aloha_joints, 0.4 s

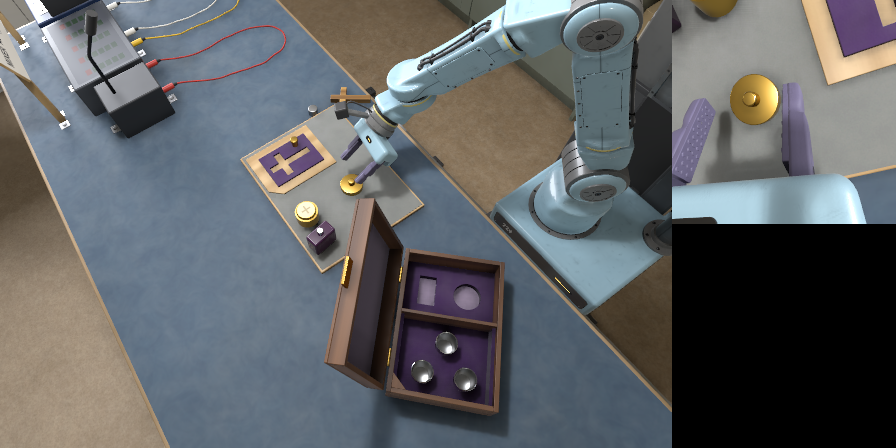R joints 41 15 -7 121 -86 -35 -102, 470 -306 66, 74 -10 -67, -15 -99 -2, 55. Torso joints 347. Camera 760 185 890, -20 -41 -89, -83 56 -7
[0.710, 0.260, -0.128, 2.118, -1.497, -0.615, -1.783, 0.77, 0.347]

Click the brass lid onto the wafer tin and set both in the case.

[0.688, 0.266, -0.113, 2.145, -1.421, -0.574, -1.858, 0.69, 0.347]
